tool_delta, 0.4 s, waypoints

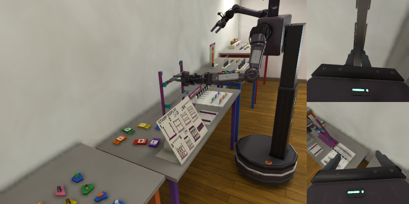R 599 219 2195, -74 66 -7, -13 -4 99, 110. L 122 489 1610, -83 0 56, 0 100 0, 21. Base. Camera 800, -4 39 92, 99 11 0

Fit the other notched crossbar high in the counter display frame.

R500500500 L500501499500500500528 B500500500
